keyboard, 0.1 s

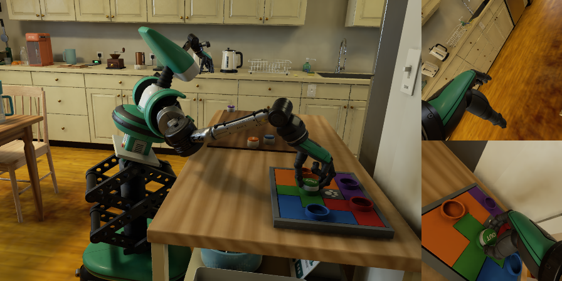R 279 373 781, 0 100 0, 100 0 3, 37, tips 14 20 124, 24 72 126, 6 71 125, -10 43 56, -22 41 51. L -23 227 2045, 0 100 0, -66 0 -75, 96, tips 15 12 123, 21 -106 124, 4 -106 125, -12 -107 122, -28 -104 102. Base. Camera 1284, 1 32 95, 100 -2 0

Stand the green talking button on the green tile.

R> r2 w1 index 0 2 0 middle 0 2 0
